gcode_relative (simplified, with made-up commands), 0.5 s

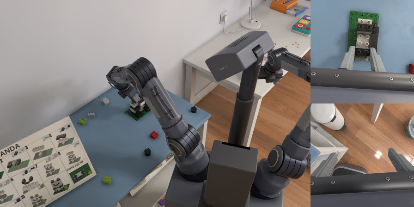R 509 -82 219, 37 13 -92, 33 -95 -1, 110. L 342 533 109, 36 -19 -91, -45 -89 0, 30. Base. Camera -766 27 1193, 69 24 -68, 30 -95 -3

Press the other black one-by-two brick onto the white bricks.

T1 G91 G1 X0.0 Y-0.3 Z0.0
T2 G91 G1 X0.5 Y-2.4 Z-7.4 A0.0 B0.0 C0.0 S0.0
